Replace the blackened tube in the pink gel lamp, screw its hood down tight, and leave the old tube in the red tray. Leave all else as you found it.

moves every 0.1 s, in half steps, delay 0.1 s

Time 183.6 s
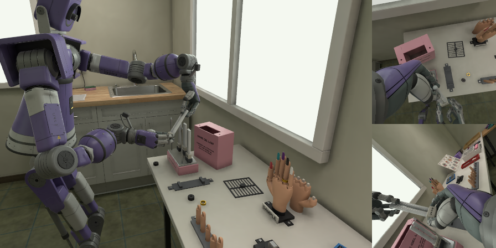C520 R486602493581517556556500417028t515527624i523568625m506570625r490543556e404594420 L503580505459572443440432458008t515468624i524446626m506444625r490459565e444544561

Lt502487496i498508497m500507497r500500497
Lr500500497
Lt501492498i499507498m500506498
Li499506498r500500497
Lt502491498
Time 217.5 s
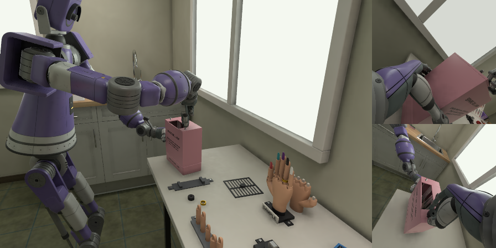C520 R503592507500600500498500600018t514528624i524560625m505561625r490543556e458544427 L491626544547509412412500453096t515519619i521387620m504386622r487387618e393580597

R502504501
R502508501
R500510500
R500508500t503518495i498491497
R498506499
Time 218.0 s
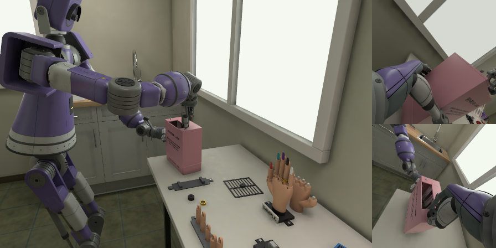C520 R503593507500600500498500600018t514528624i524560625m505561625r490543556e458544427 L491626544547509412412500453096t515519619i521387620m504386622r487387618e393580597

hold
hold
R498484499
R498462499
R500446500
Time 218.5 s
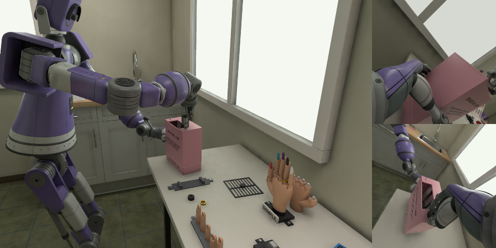C520 R503592507500600500498500600018t515528624i524560625m505561625r490543556e458544427 L491626544547509412412500453096t515519619i521387620m504386622r487387618e393580597

R500450500
R501468498
hold
R500500500
hold
